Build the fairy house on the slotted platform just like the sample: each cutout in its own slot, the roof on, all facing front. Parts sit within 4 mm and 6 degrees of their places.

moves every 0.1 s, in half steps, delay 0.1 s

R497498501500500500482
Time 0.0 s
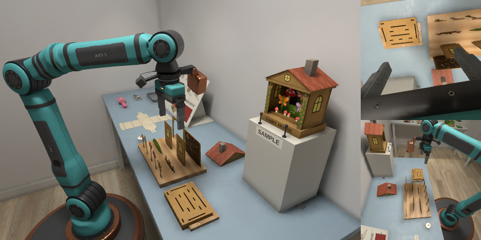C526 R490574410500600500448500585110

R493498496501498498500
R487496490503494495467
R477496481508488491500
R466494471511480486482
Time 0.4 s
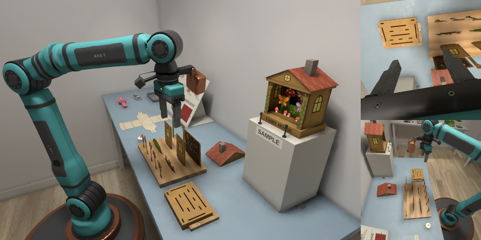C526 R489574409501600501446500584074

R457494464515474484500
R451492458517470483482
R448492454518468481500
R446492452518468479482
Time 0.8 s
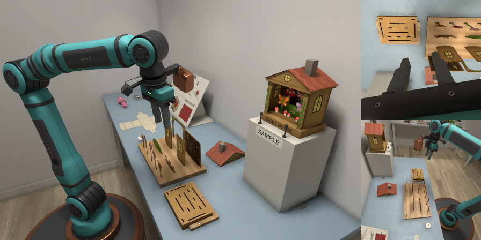C526 R482573403509599510435498576038

R446492455518470479500
R450494459518472481500
R455494464513476484500
R466494470511480487500
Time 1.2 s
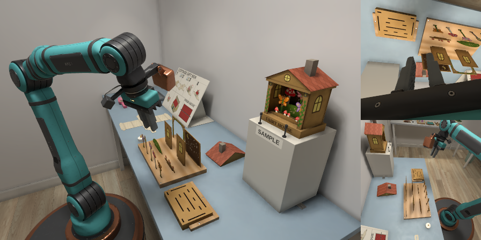C526 R474572396518596523423499563020

R478494481507488493500
R486496490
hold
hold
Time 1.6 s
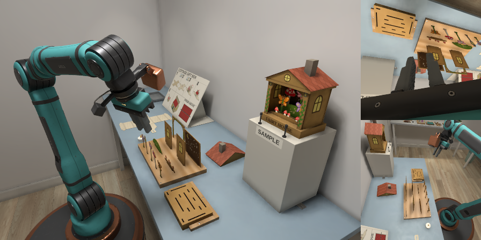C526 R471571393520594528418500558020

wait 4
R495498499
hold
hold
hold
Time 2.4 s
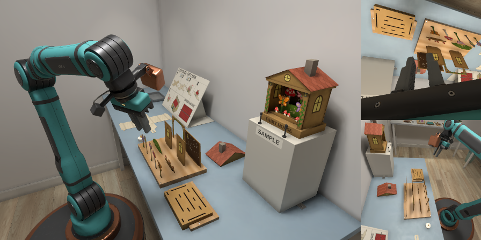C526 R471571393520594528418500558020

hold
E491499
E468496
E435491
E401486
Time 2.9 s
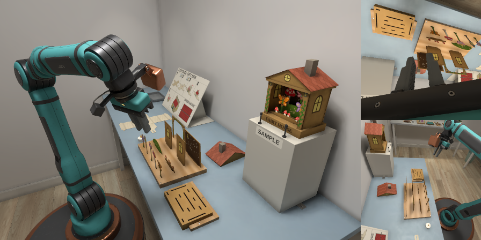C526 R470571393520594528418500558020

E376483
E364482
E367482
E384484
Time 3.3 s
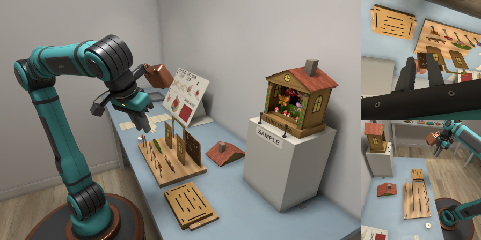C526 R470571393520594528418500558020

E414488
hold
hold
hold
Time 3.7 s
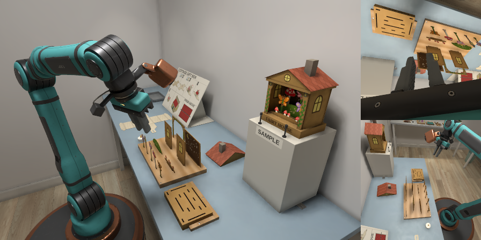C526 R470571393520594528418500558020

hold
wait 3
E503503
E523517
E554539
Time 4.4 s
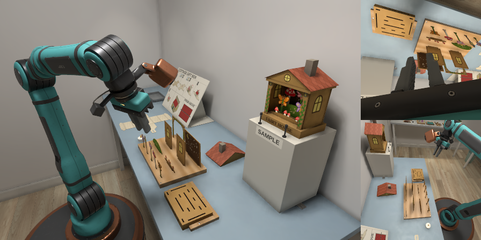C526 R470571393520594528418500558020

E587562
E611579
E617584
E605575
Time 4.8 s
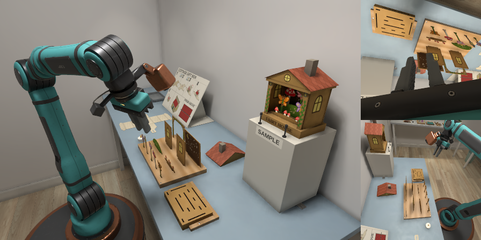C526 R470571393520594528418500558020

E576554
hold
hold
hold
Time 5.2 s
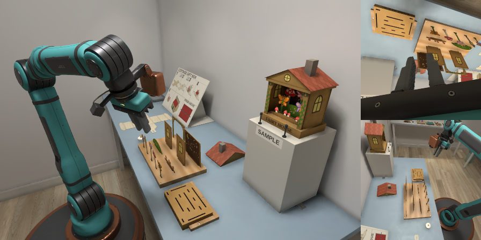C526 R470571393520594528418500558020

hold
hold
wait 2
R502504513500494500500
R505514528500488500500
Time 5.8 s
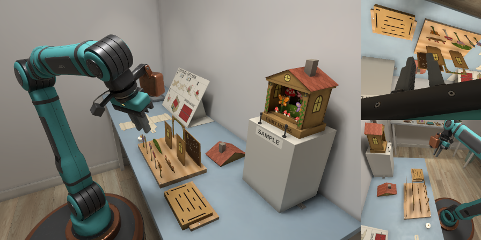C526 R470571393520594528418500558020

R510532549500478500500
R515550565499470498500
R517562572499460498500
R516566573497456499500
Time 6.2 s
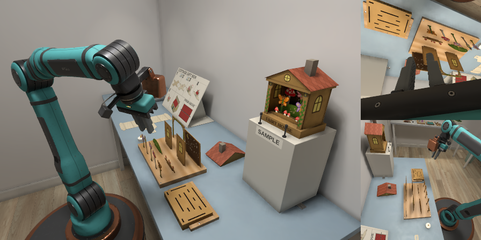C526 R472576400517594530413500549020

R516566568497454499500
R514564566500454500500
R515562562500452500500
R514560560499452498500
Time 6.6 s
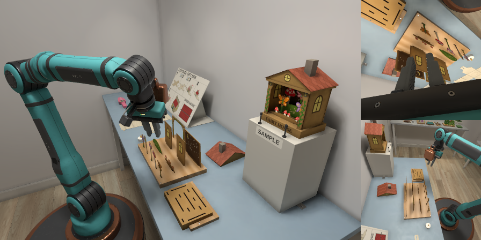C526 R475587411509595531404501526020

R514562560500452498500
R514562561500454498500
R514568561500454498500
R514572562498454498500
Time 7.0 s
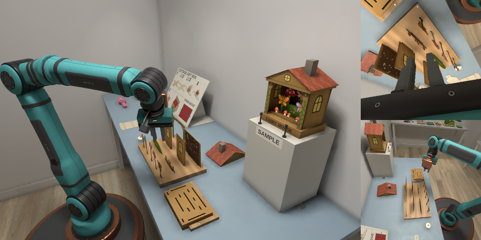C526 R478597421501595532400501500020

R514582563498452498500
R516590565498454498500
R514598560500460500500
R511596551500466500500
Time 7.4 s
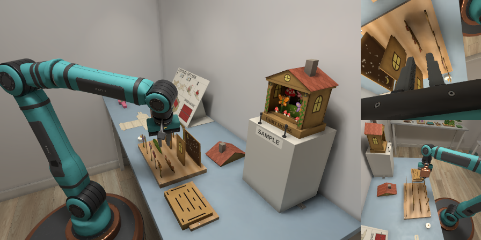C526 R481610431494595530404502474020

R507584534500476500500
R503564520501486498500
R501540509
hold
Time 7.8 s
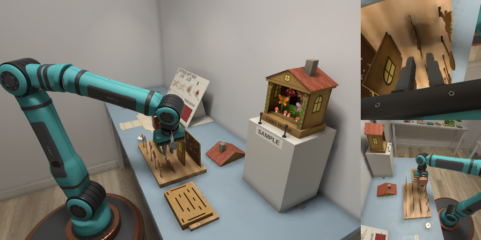C526 R483625438489595529409502459020

R497504501500498500500
hold
hold
hold
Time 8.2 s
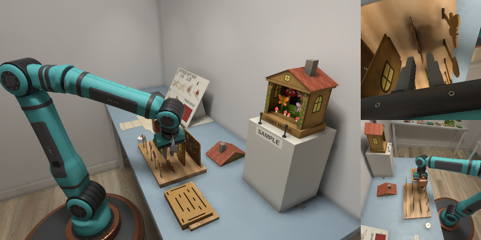C526 R483627438489595529410502458020

R498508499
R498518499
R500528500
R499532502
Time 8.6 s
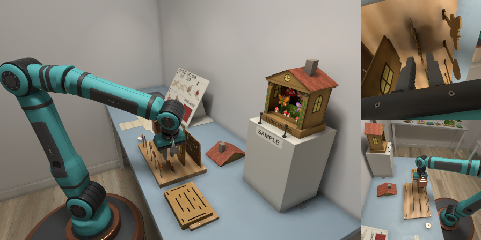C526 R483629438489595529410502457020

R499534502
R497534501
R502530501
R504526502
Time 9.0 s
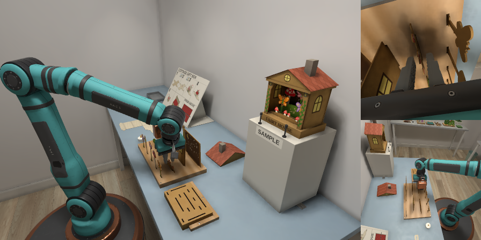C526 R483634439489595529410502457020

R504516502
hold
hold
R498498499501502498480
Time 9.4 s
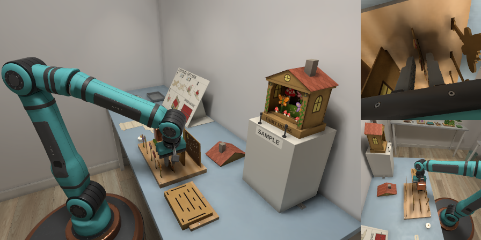C526 R484638439489595529410502457020

hold
R498498499500500500500
hold
hold
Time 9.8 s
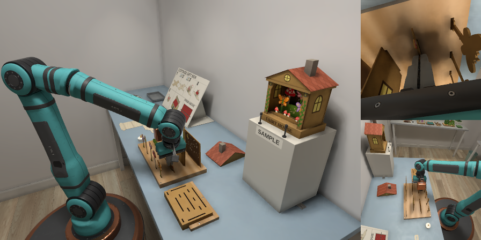C526 R483638439489595529409502458002

hold
R497482501
R498466499
R500440496
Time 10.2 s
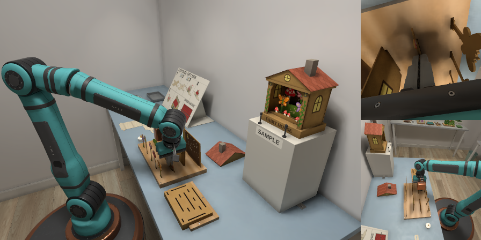C526 R483637439488595529409502458002

R502426486
R508424455
R514432423
R520458392
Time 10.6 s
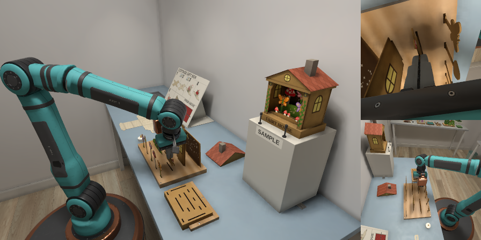C526 R484626435489595529410502457002

R523484376499500502500
R524504368
R526512364
R524516363
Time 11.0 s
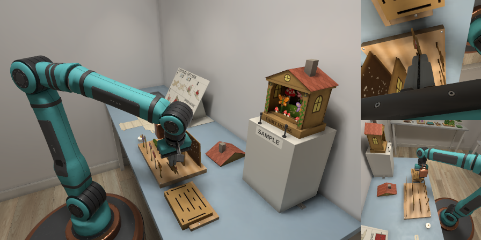C526 R488623416488595529409502458002

R524516363497500501500
R523520371
R522526382
R514534414
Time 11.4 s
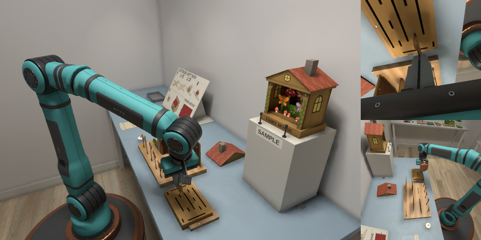C526 R492625397488595529409501458002

R508536446497500501500
R502528477
hold
hold
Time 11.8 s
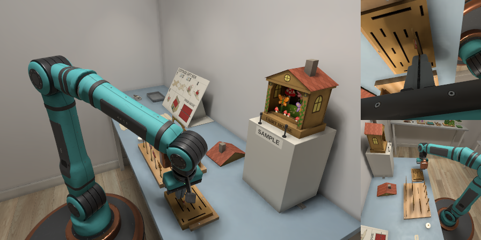C526 R494631386487595528409501458002

hold
hold
R497502501
R496504500
R496508500
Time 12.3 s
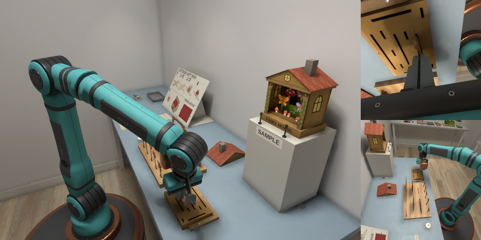C526 R495632385487595528409500458002

R496510500
R497514501
R497518501
R497524501
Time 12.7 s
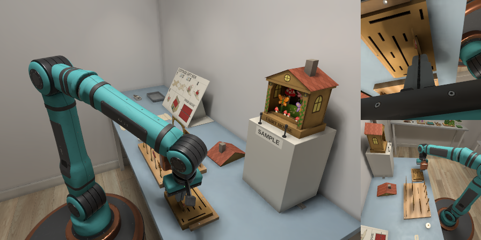C526 R494633385487595528409500458002

R497532501
R497534501
hold
hold
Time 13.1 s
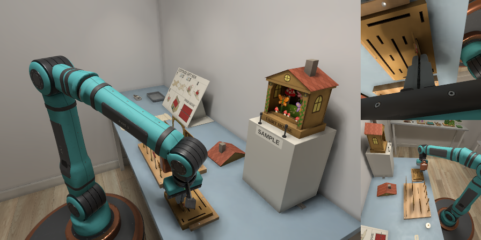C526 R494636385487595528409500458002

hold
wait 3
R499496502
hold
R499496502
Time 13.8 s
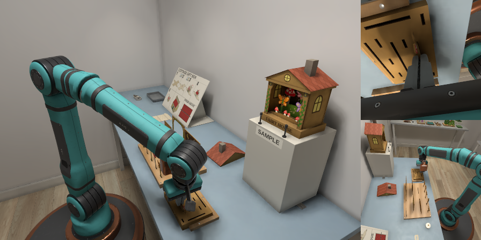C526 R494638385487595528409500458002

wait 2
R497500501
R497506501
R497508501
R497508501
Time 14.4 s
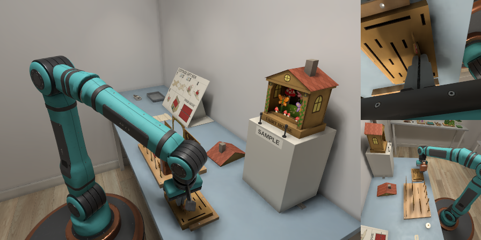C526 R494638385487595528409500458002

R497506501
R497502501
hold
hold
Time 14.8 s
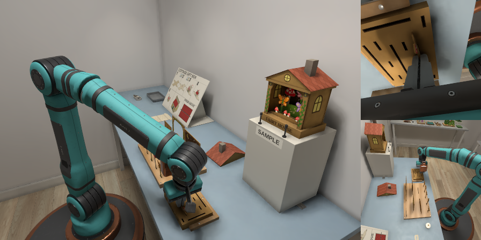C526 R494640385487595528409500458002

R497498501500500500514
hold
hold
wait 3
R497478501
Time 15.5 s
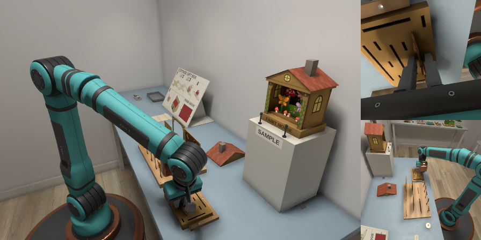C526 R494640386487595528409500458016

R496456503500500500505
R495426511
R490408526
R479410559
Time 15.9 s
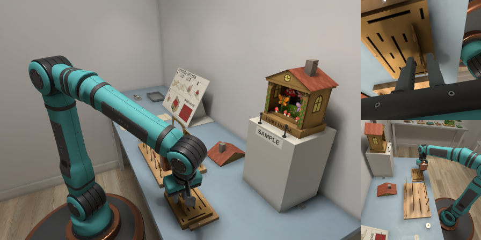C526 R494633386487595528409500458021

R468422591
R461442616
R458456628501500498500
R455470634
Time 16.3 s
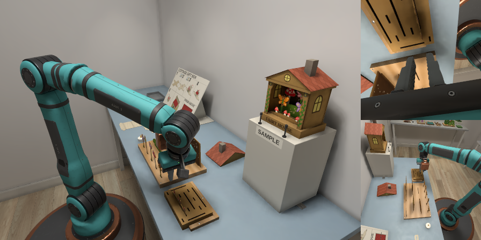C526 R490621400487595527409500458021

R454478635
R454484637
R453488637
R453490639503500499500
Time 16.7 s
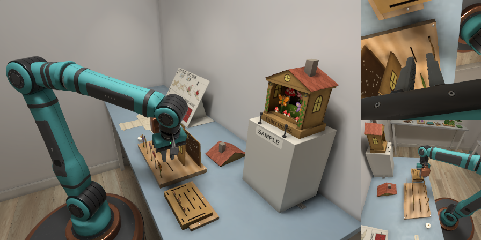C526 R483617422488596527409500458021

R453494639
R454496637
R453502637504500497500
R455508638
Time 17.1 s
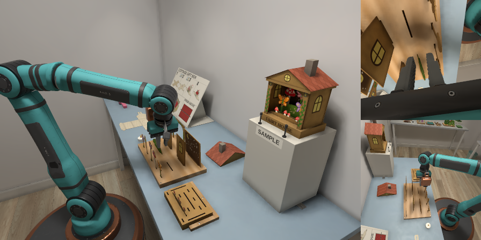C526 R476616444488595527409501458021

R454516635
R458528628
R463542613
R472548584
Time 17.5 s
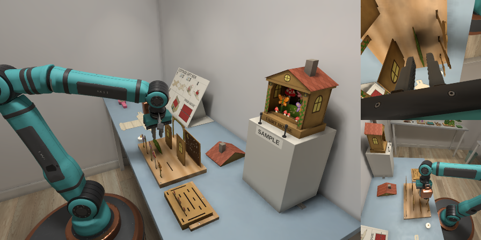C526 R469620466489596527409502458021

R482548553
R490534526
hold
hold
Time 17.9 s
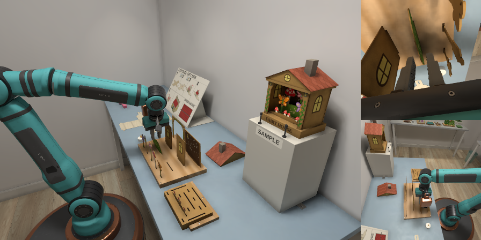C526 R466627475489595528409502458021

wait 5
R499500497
hold
hold
R498498499
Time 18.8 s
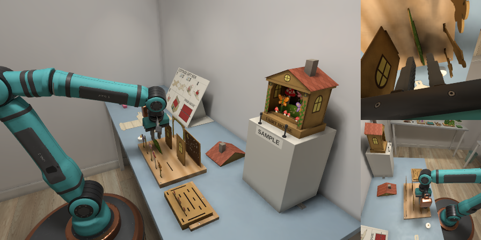C526 R466627475489595528409502458021

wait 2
R498508499
R498520499
R498532499
R498536499
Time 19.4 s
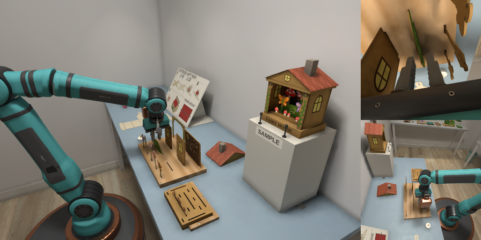C526 R466629475489595528409502458021

R500532500
R504526502
R502516501
hold
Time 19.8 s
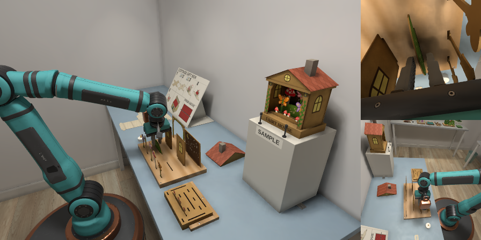C526 R466635475489595528409502458021

hold
R498500499500500500480
hold
hold
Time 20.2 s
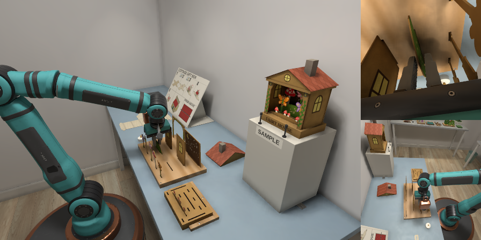C526 R467635475489595528409502458004

hold
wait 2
R498482499
R499466497
R503444488
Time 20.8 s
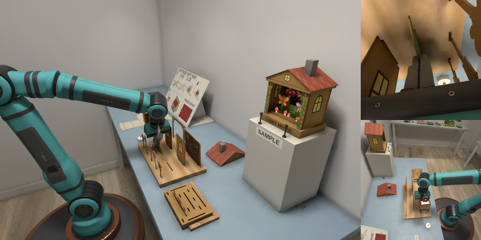C526 R467635475489595528409502458001

R510432474
R523434442
R534444412
R545460391
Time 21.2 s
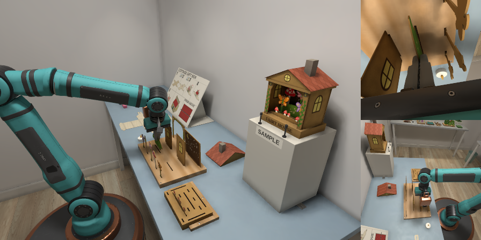C526 R468626471489595529409502458001

R551474378
R551486372497500501500
R552494370
R553502368
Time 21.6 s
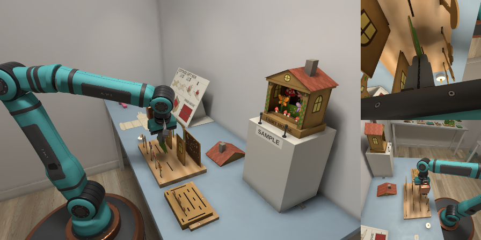C526 R476620453489595529409502458001

R553504368
R553508368
R553510368497500501500
R552512370
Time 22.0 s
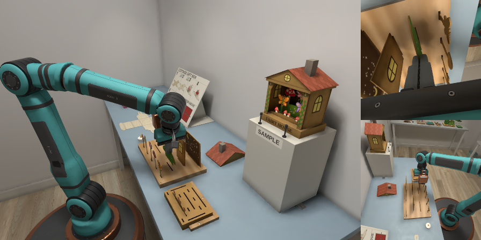C526 R484621435488595529409502458001

R552512370
R550514369
R549514371497500501500
R549516377
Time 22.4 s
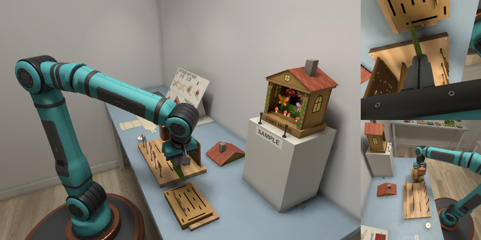C526 R493623412488595528409501458001

R545520389
R533526416
R521530446
R508524473
